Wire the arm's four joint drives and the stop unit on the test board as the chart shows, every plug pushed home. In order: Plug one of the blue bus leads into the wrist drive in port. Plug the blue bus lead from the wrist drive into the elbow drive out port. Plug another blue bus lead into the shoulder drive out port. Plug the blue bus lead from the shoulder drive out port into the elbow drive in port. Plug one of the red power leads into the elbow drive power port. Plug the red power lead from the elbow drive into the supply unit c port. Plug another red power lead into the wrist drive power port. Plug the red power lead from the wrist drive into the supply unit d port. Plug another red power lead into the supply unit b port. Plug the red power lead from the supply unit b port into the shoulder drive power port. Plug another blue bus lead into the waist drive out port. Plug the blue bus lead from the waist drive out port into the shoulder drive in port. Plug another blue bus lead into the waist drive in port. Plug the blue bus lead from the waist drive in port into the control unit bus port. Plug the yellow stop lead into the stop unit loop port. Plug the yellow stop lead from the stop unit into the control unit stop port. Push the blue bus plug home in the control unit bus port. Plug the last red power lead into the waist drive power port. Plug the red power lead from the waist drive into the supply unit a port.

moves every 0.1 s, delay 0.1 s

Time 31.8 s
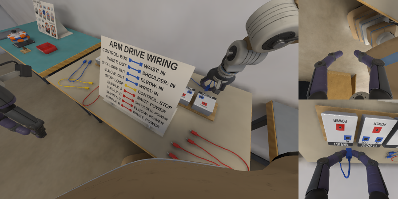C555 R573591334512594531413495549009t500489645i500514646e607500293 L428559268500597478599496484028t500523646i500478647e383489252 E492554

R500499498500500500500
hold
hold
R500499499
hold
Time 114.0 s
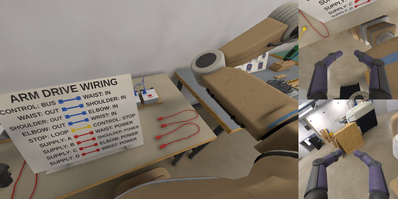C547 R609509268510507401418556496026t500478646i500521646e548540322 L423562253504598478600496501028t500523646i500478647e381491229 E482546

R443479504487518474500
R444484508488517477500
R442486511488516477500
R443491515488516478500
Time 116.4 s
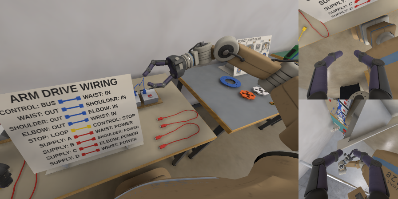C547 R499558332410530470542554427026t500478646i500521646e606544312 L423562253504598478600496501028t500523646i500478647e381491229 E482546

R511556510491513478500
R517555504491512478500
R523552496491511479500
R529550490491511479500
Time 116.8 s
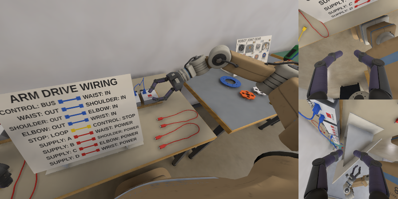C547 R504581335417551478542531415026t500478646i500521646e605545312 L423562253504598478600496501028t500523646i500478647e381491229 E482546

R530546488491510480500
R527544488492508482500
R521538489493506485500
R513531492496504490500
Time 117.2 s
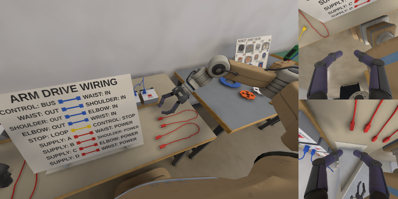C547 R516603332432571481534508406026t500478646i500521646e608547310 L423562253504598478600496501028t500523646i500478647e381491229 E482546

R505524494498502494500
R501513496499501497500
hold
hold
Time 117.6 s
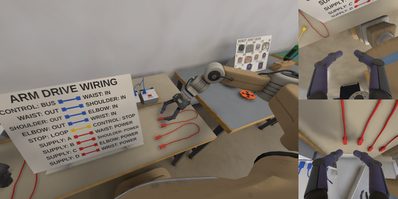C547 R520614329439576480531500405026t500478646i500521646e607550310 L423562253504597478600496501028t500523646i500478647e381491229 E482546

hold
hold
hold
R500498500
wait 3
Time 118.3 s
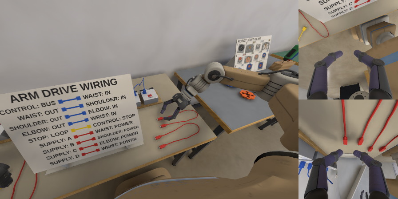C547 R520614329439576480531500405026t500478646i500521646e607550311 L423562253504598478600496501028t500523646i500478647e381491229 E482546

R498506500
R496513501
R495516501
R495516502
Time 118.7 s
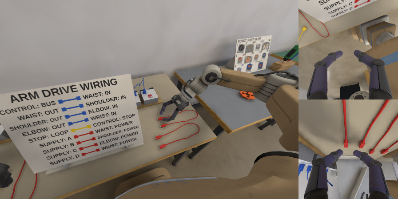C547 R519618330439576480531500405026t500478646i500521646e606552311 L423562253504598478600496501028t500523646i500478647e381491229 E482546

R496513502500501501500
R497509500
R498506499t500508498i500489497
R499503499t500505500i500496500
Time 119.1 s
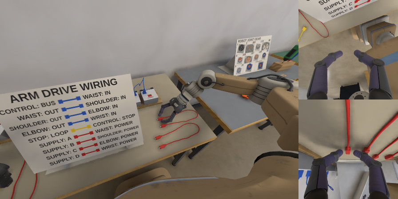C547 R518623331438576480530500405026t500478646i500521646e603555312 L423562253504598478600496501028t500523646i500478647e381491229 E482546

R499501499t500504500i500497501
Rt500503501i500499502
R500500498t500503501i500497501
Rt500504500i500496500
Rt500505500i500495500
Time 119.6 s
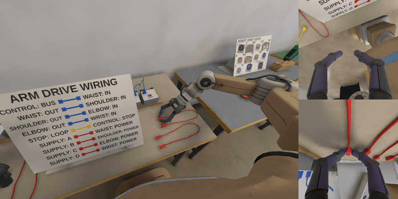C547 R517624331438576481530500405014t500485646i500515647e603555312 L423562253504598478600496501028t500523646i500478647e381491229 E482546

R500501498t500506500i500495500
Rt500507497i500490496
Rt500519490i500472484
Rt500530481i500457469
Rt500533478i500456465
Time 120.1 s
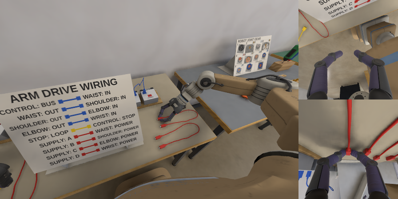C547 R517624331437576481530501405008t500487646i500512646e603555312 L423562253504598478600496501028t500523646i500478647e381491229 E482546

Ri500456466
hold
Rt500531480
hold
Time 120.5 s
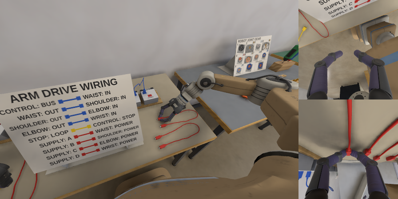C547 R517624331438576481530501405006t500489645i500511646e603556312 L423562253504598478600496501028t500523646i500478647e381491229 E482546

hold
R502488499
R504475502501499499500e501484504
R505465514506495496500
R505461527512490493500t500528483i500459471
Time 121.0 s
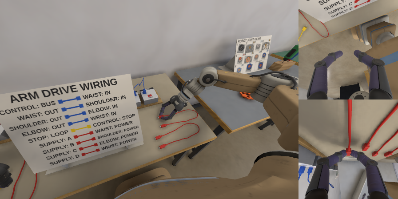C547 R518618332439577481531502405006t500489645i500511646e604553312 L423562253504598478600496501028t500523646i500478647e381491229 E482546

R502463539518485489500t500531480i500455466
R499464547523482486500
R494462550525480485500e453452518
R490461547525479485500e451445510
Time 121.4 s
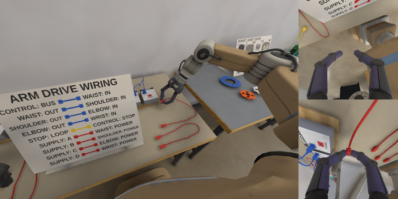C547 R519603350455589493553520418006t500489645i500511646e593538319 L423562253504597478600496501028t500523646i500478647e381491229 E482546

R486458546527477485500e448449504 L500499498
R480458543527476486500
R472459539527474487500
R467462534527473487500
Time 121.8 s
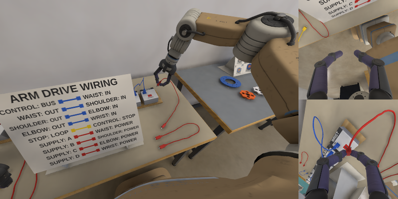C547 R513586371472595515582532452006t500489645i500511646e573518321 L423562253504598478600496501028t500523646i500478647e381491229 E482546

R462467526528471488500
R459474517527470490500
R457483507527468492500
R457493497526466493500
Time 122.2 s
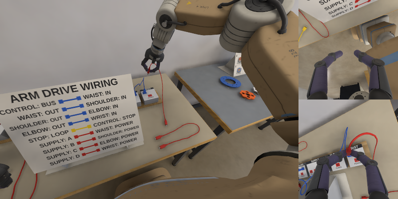C547 R496574382475588540597526504006t500489645i500511646e556509318 L423562253504598478600496501028t500523646i500478647e381491229 E482546

R461506483524466495500
R464516472522465497500
R471525463519466499500
R477532457516467501500
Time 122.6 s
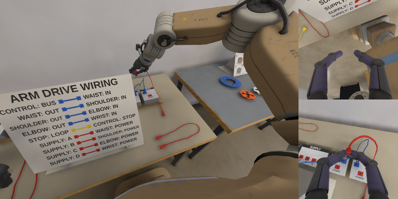C547 R479577374457574551582508557006t500489645i500511646e558510318 L423562253504598478600496501028t500523646i500478647e381491229 E482546

R484535458513471502500
R490532466508478502500
R495529476505485502500
R498524487502492502500
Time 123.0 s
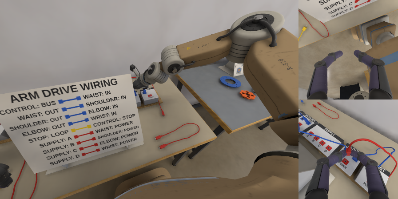C547 R472591358438566543556497583006t500489645i500511646e565518322 L423562253504598478600496501028t500523646i500478647e381491229 E482546

R500514494t500529482i500457469
Rt500524487i500464477
R501499498t500518491i500471484
Rt500514494i500477488
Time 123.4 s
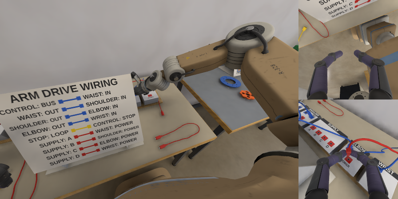C547 R472597356436565541552497585006t500489645i500512646e566524323 L423562253504598478600496501028t500523646i500478647e381491229 E482546

hold
hold
R501499500
R502499500
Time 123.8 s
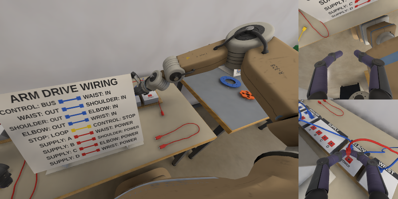C547 R472597356436565541552498585007t500488646i500511646e566524323 L423562253504598478600496501028t500523646i500478647e381491229 E482546

hold
hold
hold
hold
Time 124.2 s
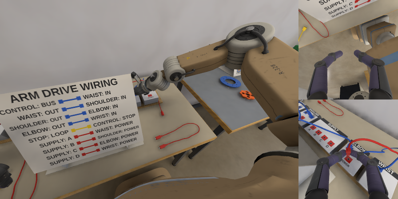C547 R472597356436565541552498585007t500488646i500511646e567524323 L423562253504598478600496501028t500523646i500478647e381491229 E482546

R502506499
R504514499500499499500
R505515500499499499500
R504511500499500499500
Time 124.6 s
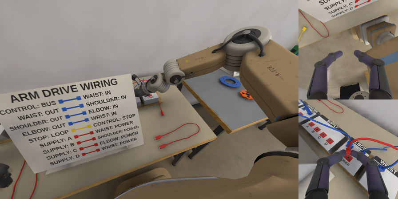C547 R473601356436565540551497586007t500488646i500511646e567526323 L423562253504598478600496501028t500523646i500478647e381491229 E482546

R503509499
R501506499
R501505499
R501504499
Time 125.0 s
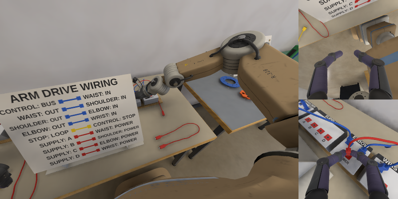C547 R474605357436566540551498586007t500488646i500511646e567529324 L423562253504598478600496501028t500523646i500478647e381491229 E482546

R501504499
R501504499
Rt500519491i500472485
Rt500522488i500468481
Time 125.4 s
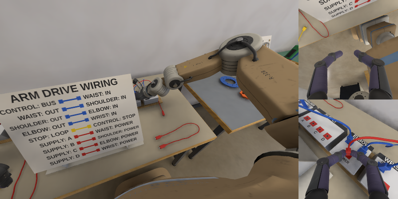C547 R474607357436566540551498586007t500488646i500511646e566530324 L423562253504598478600496501028t500523646i500478647e381491229 E482546

Rt500525486i500464477
Rt500528483i500460473
Rt500530481i500457468
Rt500532480i500455466
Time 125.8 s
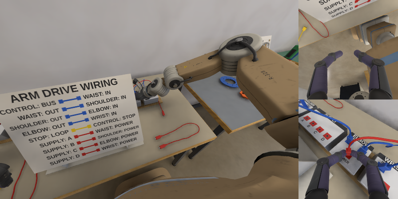C547 R474607357436566540551498586006t500489645i500511646e566530324 L423562253504598478600496501028t500523646i500478647e381491229 E482546

Rt500531480
hold
hold
R500505500
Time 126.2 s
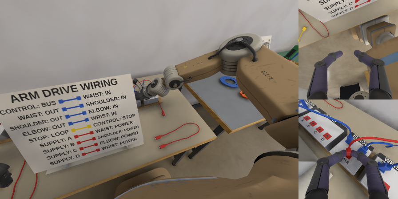C547 R474607357436566540551498586006t500489645i500511646e566530324 L423562253504598478600496501028t500523646i500478647e381491229 E482546

R498509501
R498511500
R499512500
R500512499
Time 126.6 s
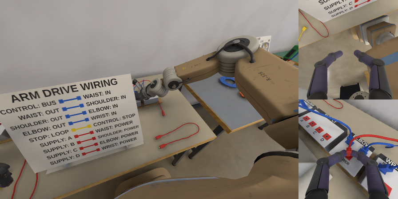C546 R472608358436565540552498586005t500490644i500512645e565531325 L423562254504598478600496501028t500523646i500478647e381491230 E482546

R501511498
R502511498
R503511497
R503508498
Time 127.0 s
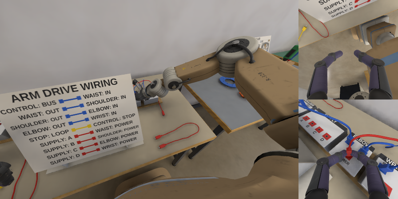C546 R472608358436565541552498586005t500490644i500512645e565532325 L422562254504598478600496501028t500523646i500478647e381492231 E482546

R501501499
R501500499
hold
hold
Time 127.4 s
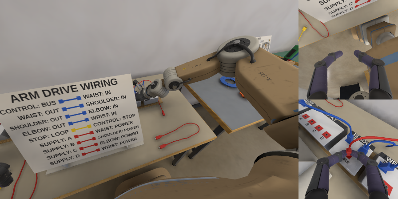C547 R473608357436566540551498586005t500490644i500512646e566532324 L423562253504597478600496501028t500523646i500478647e381491230 E482546

R502499499
R502497499
hold
Rt500524486i500464477
R501499499t500509496i500486494
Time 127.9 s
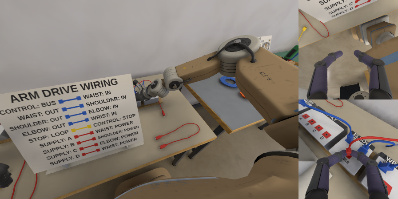C547 R474608357436566540551498586006t500489644i500512646e566531324 L423562253504597478600496501028t500523646i500478647e381491229 E482546

R501500499t500499500i500501500
Rt500497500i500503500
Rt500495500i500504500
R503497498t500493500i500506500
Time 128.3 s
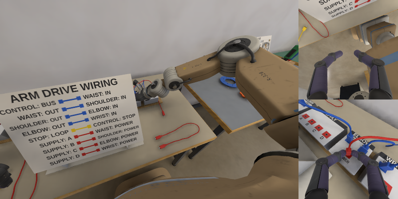C547 R474608357436566540551498586010t500487645i500514646e566531324 L423562253504598478600496501028t500523646i500478647e381491229 E482546

R506492496t500493501i500506500
R512485492t500496501i500504500
R517479488
R520476487
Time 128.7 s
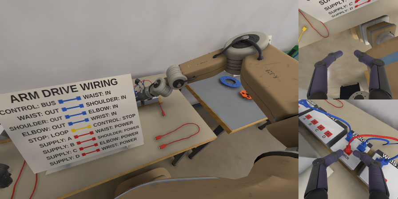C547 R477604354436566540551498586024t500479646i500520646e569529324 L423562253504597478600496501028t500523646i500478647e381491229 E482546

R520476488
R512485492
R504494496
hold
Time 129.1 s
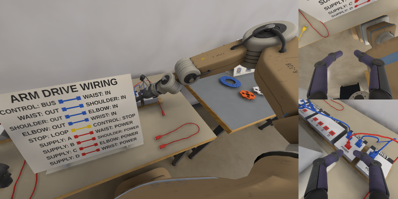C547 R483597351436566540551498586024t500480646i500520646e577523322 L423562253504598478600496501028t500523646i500478647e381491229 E482546

hold
R511500498494504499500t500499500i500501500
R522502497487510499500
R534503495480516498500
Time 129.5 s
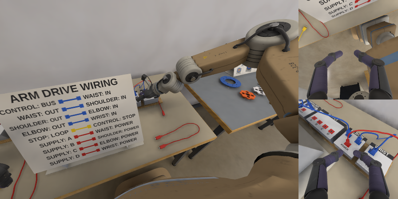C547 R487598350439569538555503583025t500479646i500520646e579522321 L423562253504597478600496501028t500523646i500478647e381491229 E482546

R543505493475520497500e518489493
R550504490471524497500e521489491
R551504488470527496500e521492491
R553504484469530495500e521493490
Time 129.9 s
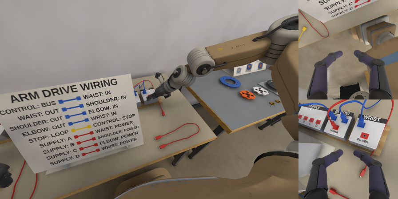C547 R503600347450581529575524562026t500479646i500521646e587518318 L423562253504598478600496501028t500523646i500478647e381491229 E482546

R552503482471531494500
R549503480472532493500
R547503479473533493500
R543503478474533493500
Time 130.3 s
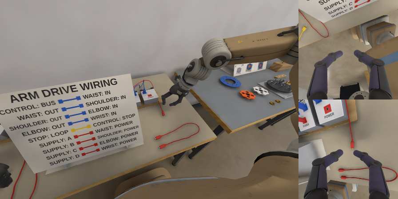C547 R527602339466594508594534501026t500479646i500521646e597516314 L423561253504598478600496501028t500523646i500478647e381491229 E482546

R541504477474534492500
R538505476475534492500
R534506476476534491500
R532507475477534490500
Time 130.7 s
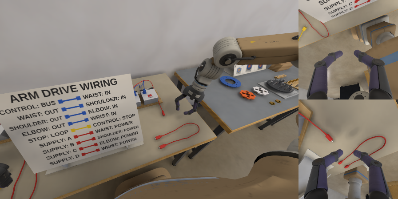C547 R543604330474596490586518452026t500479646i500521646e605519310 L423562253504597478600496501028t500523646i500478647e381491229 E482546

R529508476478533490500
R524508479480531490500
R519508482483527491500
R514507485487521493500
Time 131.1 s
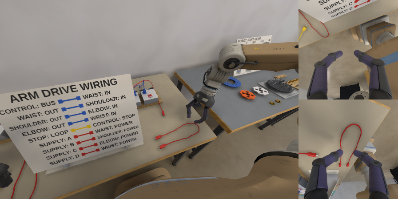C547 R555608320477593471552486416026t500479646i500521646e610523307 L423561253504598478600496501028t500523646i500478647e381491229 E482546

R510505489491515494500
R505502494495508497500
hold
hold
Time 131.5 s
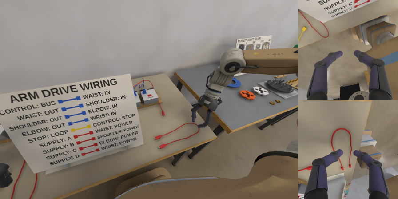C547 R560611315477590463529470409026t500479646i500521646e613526306 L423561253504598478600496501028t500523646i500478647e381491229 E482546

R500498499
hold
R500495499e499501502 L500496498e501496501
R499489499e500500502 L500490498e501490501
R499483499e500495502 L500483499e501484501
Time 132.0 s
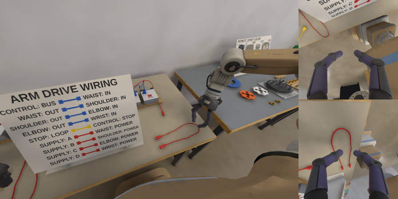C547 R560610316477590462529470409026t500479646i500521646e613528306 L423561253504597478600496501028t500523646i500478647e381492229 E482546

R500478498e500491501 L500478499e502480500
R500472498e500488501 L500473498e503476499
R500474498e499486501 L500474498e503477500
R500477499e498486502 L500477499e502478501
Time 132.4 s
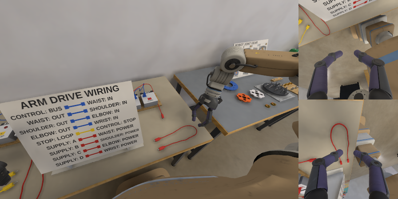C547 R560609316477590463529470409026t500479646i500521646e614533306 L422560254504598478600496501028t500523646i500478647e381492229 E482546

R499479499e497486502 L499479499e501479501
R499479499e497484502 L499479499e501480501
R499477499e498483502 L500479498e501479501
R500477498e498482502 L500479498e501479501
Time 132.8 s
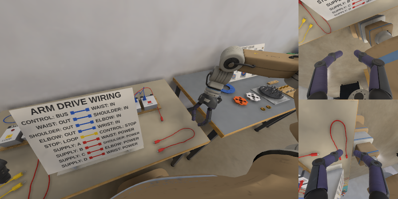C547 R560609317477590463529470409026t500479646i500521646e613535307 L422560255504598478600496501028t500523646i500478647e382491229 E482546

R500479498e498481502 L500479498e501480502
R500479499e497481502 L500479498e501480502
R500479499e497480502 L500479499e501479501
R499479498e498479502 L500479499e501479501
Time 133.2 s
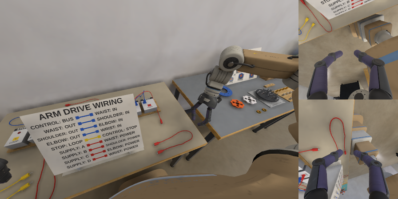C547 R560609317477590462529470409026t500479646i500521646e613535307 L422560255504598478600496501028t500523646i500478647e382490230 E482546

R499478498e498479502 L499479498e501480502
R500480499e498480502 L499481498e500481502
R500486499e497483502 L500487498e499484503
L500493499e499492503
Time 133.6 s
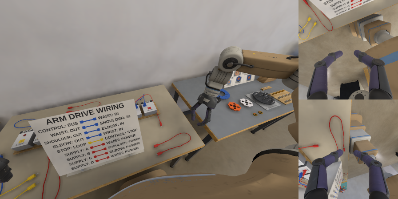C547 R560610317477590463529470409026t500479646i500521646e613535307 L422560255504598478600496501028t500523646i500478647e382490230 E482546

hold
R500498498
hold
hold
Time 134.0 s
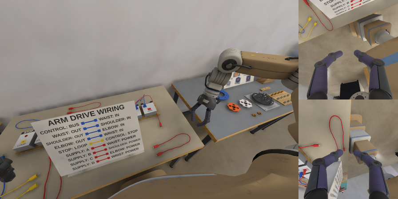C547 R560611317477590462529470409026t500479646i500521646e613535307 L422562255504597478600496501028t500523646i500478647e381491230 E482546

hold
R499498499 B500499503
B500498512
B500496523
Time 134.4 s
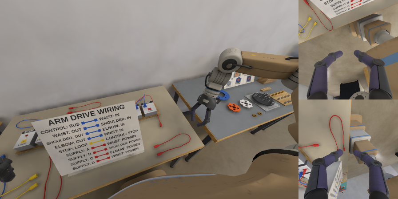C547 R560611317477590463529470409026t500479646i500521646e613535307 L422562255504598478600496501028t500523646i500478647e381491231 E482546

B500495534
L500499498 B500494543
B500492552
B500491560
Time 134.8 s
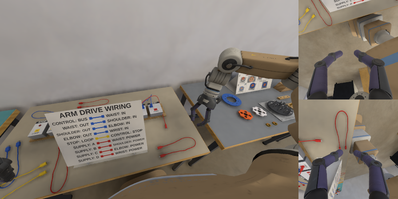C547 R560611317477590463529470409026t500479646i500521646e614535305 L422562255504598478600496501028t500523646i500478647e381491233 E482546

B500490566
B500489573
B500489576
B501489578
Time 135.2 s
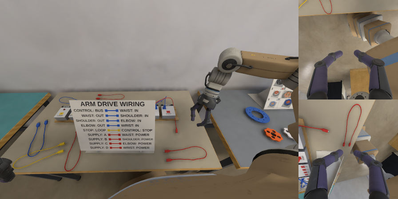C547 R560611317477590462529470409026t500479646i500521646e615535304 L422562255504598478600496501028t500523646i500478647e381491233 E482546

B501488580
B500488580
B500489577
B501489574
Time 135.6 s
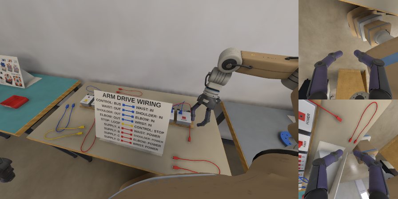C547 R560611317477590462529470409026t500479646i500521646e615535304 L422562255504598478600496501028t500523646i500478647e381491233 E482546

B501489569
B500491562
B500492555
B500493547
